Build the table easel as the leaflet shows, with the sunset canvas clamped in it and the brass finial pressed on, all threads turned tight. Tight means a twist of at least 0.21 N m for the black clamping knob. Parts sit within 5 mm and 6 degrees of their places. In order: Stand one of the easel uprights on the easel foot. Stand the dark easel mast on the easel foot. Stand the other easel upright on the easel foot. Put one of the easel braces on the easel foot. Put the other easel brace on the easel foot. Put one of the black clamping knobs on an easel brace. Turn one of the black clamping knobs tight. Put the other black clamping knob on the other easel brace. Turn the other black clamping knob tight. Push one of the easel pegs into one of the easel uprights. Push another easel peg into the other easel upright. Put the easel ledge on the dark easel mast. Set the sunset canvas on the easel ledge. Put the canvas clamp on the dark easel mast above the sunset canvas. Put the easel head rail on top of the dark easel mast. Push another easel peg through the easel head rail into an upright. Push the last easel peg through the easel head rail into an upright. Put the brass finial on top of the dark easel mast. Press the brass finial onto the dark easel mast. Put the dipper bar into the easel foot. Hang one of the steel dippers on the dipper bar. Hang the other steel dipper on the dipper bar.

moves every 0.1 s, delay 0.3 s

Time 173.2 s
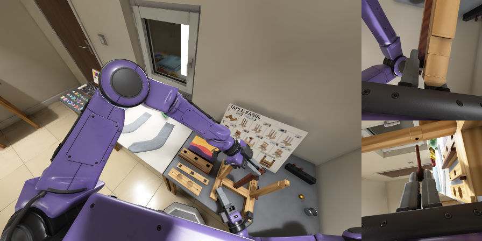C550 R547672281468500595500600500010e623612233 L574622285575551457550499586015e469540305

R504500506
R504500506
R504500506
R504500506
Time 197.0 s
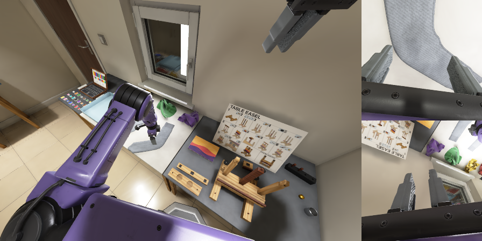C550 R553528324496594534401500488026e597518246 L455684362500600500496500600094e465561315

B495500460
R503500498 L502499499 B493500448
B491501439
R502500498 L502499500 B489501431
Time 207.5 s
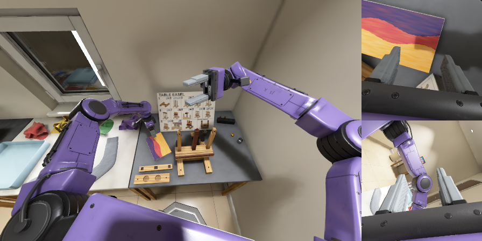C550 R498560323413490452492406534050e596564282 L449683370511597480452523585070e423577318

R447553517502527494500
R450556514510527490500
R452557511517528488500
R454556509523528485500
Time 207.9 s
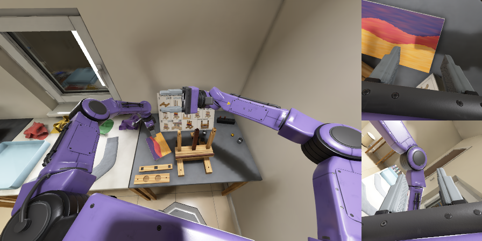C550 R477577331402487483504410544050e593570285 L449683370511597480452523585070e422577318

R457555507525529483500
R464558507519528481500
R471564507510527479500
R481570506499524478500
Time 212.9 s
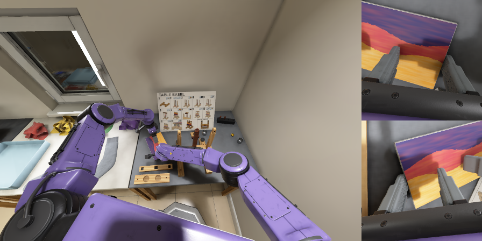C550 R467692338479590538456456579053e548605284 L452693366509598483452519586072e424579318

R483464497520490499500 L483468481493493481500
R484468497520489499500 L483472481493493481500
R485469496520488500500 L484474481494494480500
R487470495519487500500 L486475479494494480500
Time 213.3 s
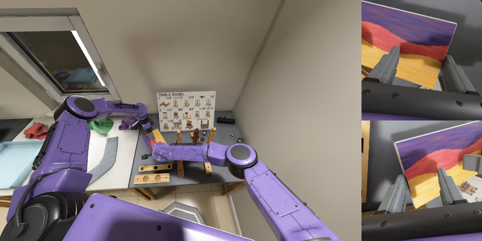C550 R464678336477584550449446567053e550597288 L446679364524595481450529582072e409571313

R488471493518486499500 L487475476494494479500
R491473491516485497500 L490476473494494479500
R494474488513485496500 L493478471494494478500
R501477486510486494500 L500482467494494478500
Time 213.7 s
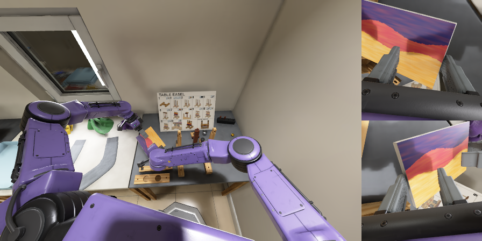C550 R460668332471572563439436546052e551589290 L438669359546587481451543575072e394571303

R506480484507487493500 L506485464494494478500
R514483482505487490500e511476503 L514488461495494478500
R519485480504487489500 L520489459496494478500
R524487480506487488500 L525489457500494479500
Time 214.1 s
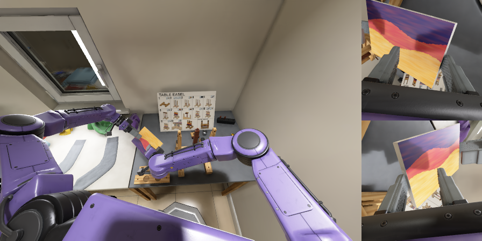C550 R461659326465567566427436526052e553580291 L435661350567572483456558569072e382574291

R528489480510487489500 L528487456503494480500
R531490481513487491500 L531486457507495481500e484512455
R533491482515487493500 L534485458510495483500e487510457
R534492484517487495500 L536484460512496485500e491508458
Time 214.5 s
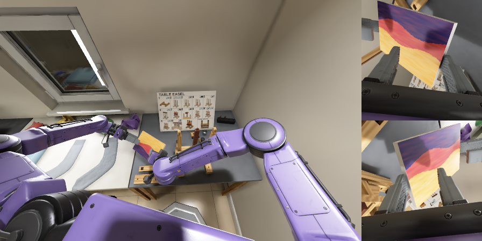C550 R469654317467570564415449512052e558568291 L439657337584554491464567565071e373579274

R534493485518487497500 L537484461513497487500
R534493487519487498500e508486497 L538484463515498488500
R535492489519488499500 L540484464516498490500
R537492492519488499500 L544485467516497491500
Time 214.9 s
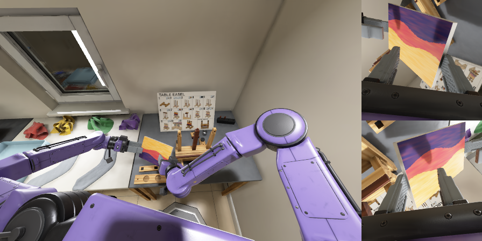C550 R483651310465562570410458491052e562559290 L449653323592539506469563571071e369583257

R539491494519488499500 L547485470517497493500
R541490498519488499500 L551486475517496494500
R542489502519488500500 L553487479518496495500
R543489507519488500500 L555489485518494496500
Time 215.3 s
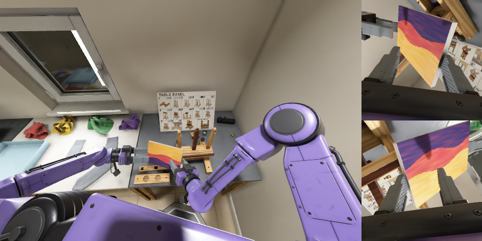C550 R501649305456544578411468468052e563554289 L464648311594526521469548582071e370588244

R544489511518489499500e513498499 L557490489517493497500
R543488514517489499500 L558490494516493498500
R542488516516489500500 L557490498516493498500
R537490520515489501500 L552492505515494499500
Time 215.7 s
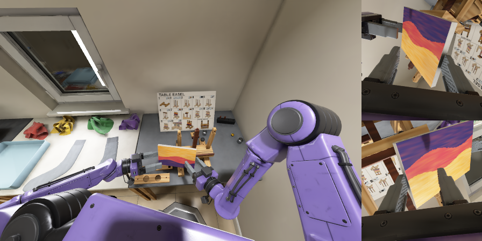C550 R517646306449529581414478453052e565552288 L479645307592517534462531587071e374600236

R529493525513491501500 L545495512512495499500
R514497527508493501500 L530498518508498500500
R501501526 L516501521
R492501517 L507502515
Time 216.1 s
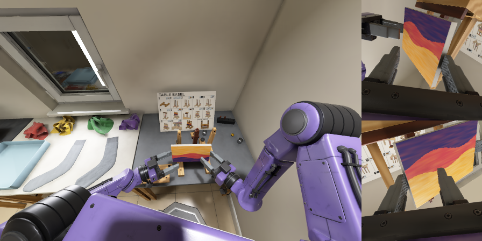C550 R534642313441515579419491442052e573552287 L497642308587508548451515586071e385619232

hold
hold
L507499498
hold
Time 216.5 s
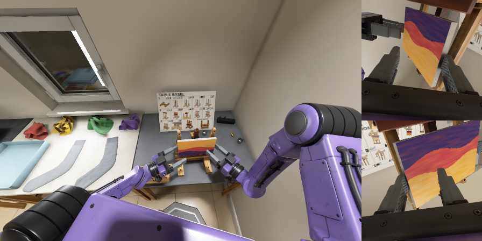C550 R538642321440511579420494440052e573553287 L501642314585505552448511585071e388624236

hold
hold
hold
hold
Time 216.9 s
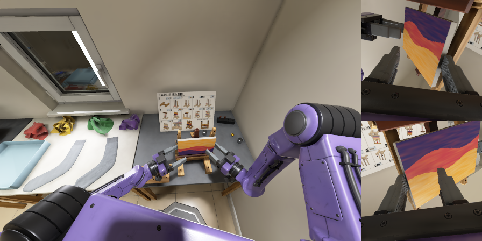C550 R538642321440511579420494440052e573553287 L501642314585505552448511585071e388624236

hold
hold
hold
R492504502502495502500 L506503500501503501500
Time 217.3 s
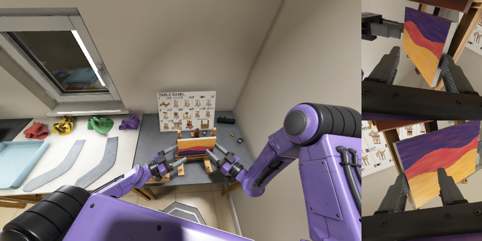C550 R538642321440511579420494440052e573553287 L501642314585505552448511585071e388624236

R492508504502494503500 L507507502
R492511504 L507510502501502501500
R492511502 L507510501
R492510499499496501500 L506510499499503500500
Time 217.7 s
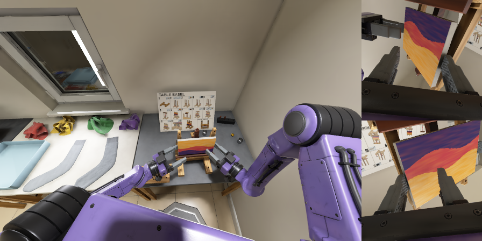C550 R538644322439510578421494439052e574555288 L501643315585506552448509585071e389624236

R492508498498497501500 L506508498497504500500
R492507498497497501500 L506507499
R492505499497497501500 L506506500497503500500
R492504499 L506505500
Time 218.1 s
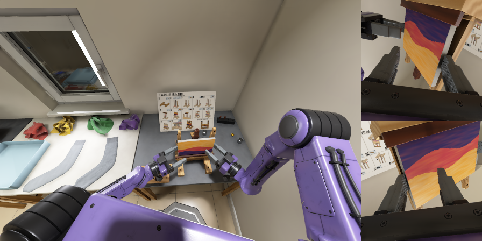C550 R538648323438510578421493438052e574559289 L501647315585506553447510584071e390626235

R492503499499496501500 L506503499498503500500
L506502499
hold
hold
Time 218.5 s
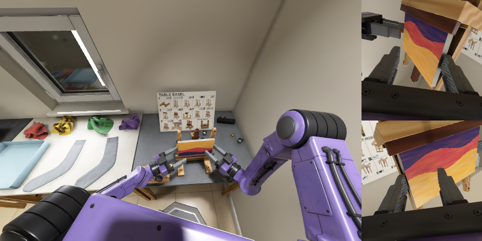C550 R538650323438512578421491439052e573560289 L501649315585508553447512584071e390626236

R496500500 L502501499
R500500500 L498501498
R504500501 L494501498
R507500501 L491500499
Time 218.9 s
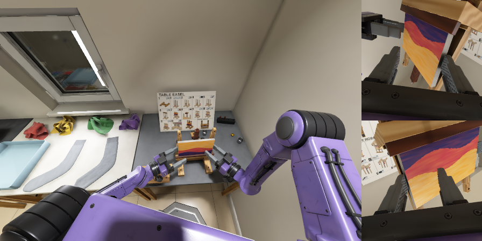C550 R538650323438512577422491438052e573560289 L501649316585508553447513584070e390626236

R507500500 L493500500500502500500
hold
hold
hold
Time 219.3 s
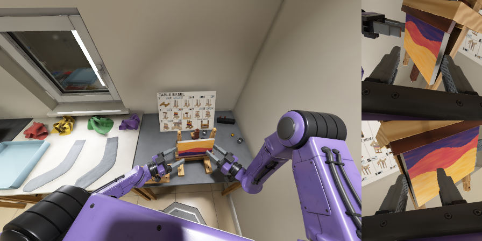C550 R540650323436512576423491436050e574560289 L498649315586508550449513585070e388624236

R510499493e504499499 L488499495500500500490
R520499485499500499500e511499497 L475499490500500501500
R533506479496502496500e513499497 L459501488500502507500
R540518478491504493500e507501499 L451504492501504513500
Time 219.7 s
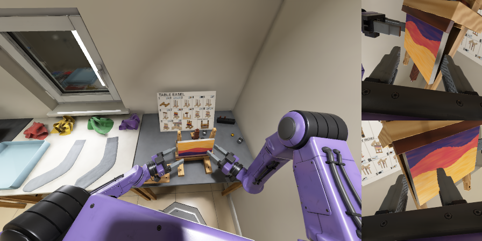C550 R541650323435512575424491436050e575560289 L497649315586508550450513585059e387623235

R543536484484508489500e494506503 L456503502502508520500
R542549491478511486500 L467502513503511523500
R539552493475512486500 L480499523501514522500
R537547491475512488500 L488500528498516518500
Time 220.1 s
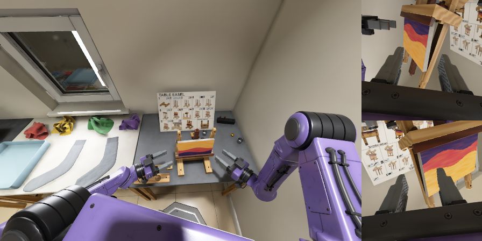C550 R555656316441524577420490441050e577561289 L481650312587520546452505588060e376606235

R531537488479511491500 L497501535492517513500
R525528488483510494500 L503504542489516510500e518452589
R515516492490506497500 L511508552489512510500e533457593
R507508497495503498500 L521515558491509511500e548467590
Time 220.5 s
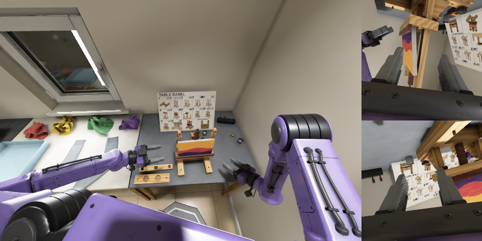C550 R569673312457555572411488456050e571564290 L475651321587542527471498596060e371585262

L533521558494506511500
R500500500 L541526555496504511500
L544532550498501512500
L544536547499500512500
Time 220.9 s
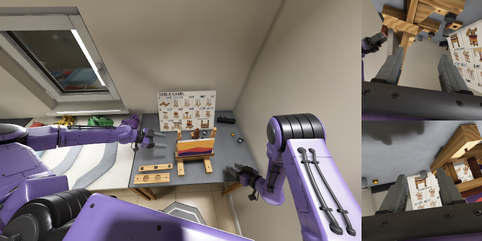C550 R572677310463562569408487463050e569564290 L482655341583555509484507598060e386571295

L542541545501498514500
L540542545502498515500
L539537540504497513500
L537530533505498510500
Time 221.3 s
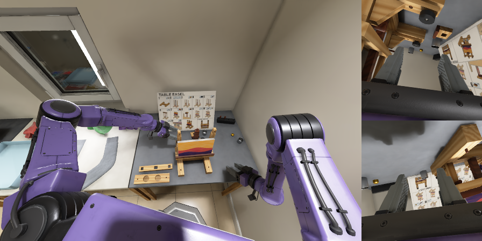C550 R572677310463563569408487463050e569564291 L498668360574567506484508598060e412574315

L530524520505498507500
L521520511
L510514505
hold
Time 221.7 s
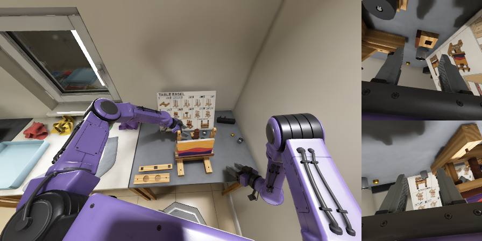C550 R572677310463563569408487463050e569564291 L513679372564576510482502598060e436581320

hold
hold
L498500500500500500500
hold
